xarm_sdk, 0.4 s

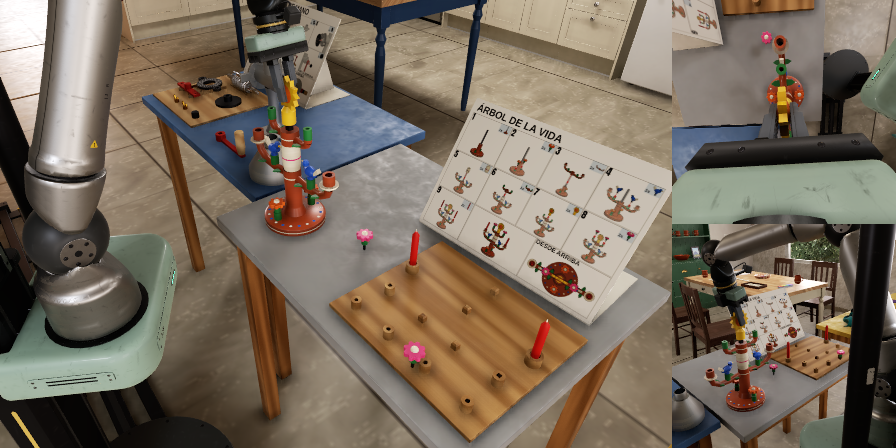R 393 327 1107, 14 -24 -96, -85 -53 1, 16. Base. Camera 372 -649 1514, 9 79 -60, 99 -12 -1
arm.set_servo_cartesian([392.6, 326.7, 1107.5, 179.7, -16.0, -57.7])
arm.set_gripper_position(122)
base.move(0.0, 0.0, 0.0)

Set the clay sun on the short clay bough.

arm.set_servo_cartesian([392.5, 326.8, 1097.7, 179.7, -16.0, -57.7])
arm.set_gripper_position(77)
base.move(-0.1, 0.1, 0.0)
